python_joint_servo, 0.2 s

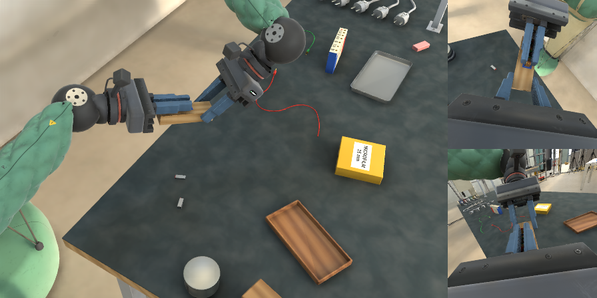R joints 72 22 -82 113 6 -48 -110, 762 231 181, 70 69 -20, 70 -71 0, 7. L joints 102 46 -112 82 148 -91 73, 793 257 156, -54 -54 -65, -70 71 0, 36. Torso joints 583. Camera 1133 -367 811, -29 61 -74, 90 44 2
right.servo_j([1.253, 0.382, -1.436, 1.973, 0.110, -0.837, -1.926])
right.gripper.move(0.007)
left.servo_j([1.776, 0.798, -1.958, 1.430, 2.586, -1.581, 1.271])
left.gripper.move(0.036)
torso.move(0.583)

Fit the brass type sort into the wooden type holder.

right.servo_j([1.253, 0.384, -1.437, 1.974, 0.111, -0.837, -1.927])
right.gripper.move(0.022)
left.servo_j([1.776, 0.797, -1.957, 1.428, 2.592, -1.583, 1.271])
left.gripper.move(0.000)
